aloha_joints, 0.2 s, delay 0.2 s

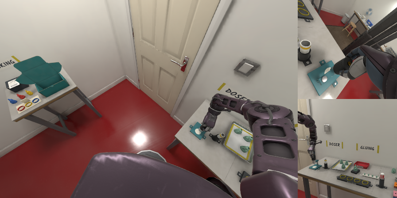R joints 74 30 -130 50 -53 80 15, 429 -275 138, 0 0 -100, -100 10 0, 32, tips 13 17 104, 19 62 105, 5 60 105, -9 36 47, -19 36 42. Torso joints 877. Base. Camera 119 19 785, 52 17 -84, 30 -95 0
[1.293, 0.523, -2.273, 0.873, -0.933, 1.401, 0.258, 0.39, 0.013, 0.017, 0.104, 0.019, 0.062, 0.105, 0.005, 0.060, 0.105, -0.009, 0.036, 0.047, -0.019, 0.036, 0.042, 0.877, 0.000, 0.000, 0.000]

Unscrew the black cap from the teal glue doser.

[1.313, 0.506, -2.314, 0.907, -0.968, 1.388, 0.214, 0.20, 0.016, 0.050, 0.092, 0.017, 0.043, 0.100, 0.005, 0.045, 0.100, -0.009, 0.036, 0.046, -0.018, 0.036, 0.042, 0.877, 0.000, 0.000, 0.000]
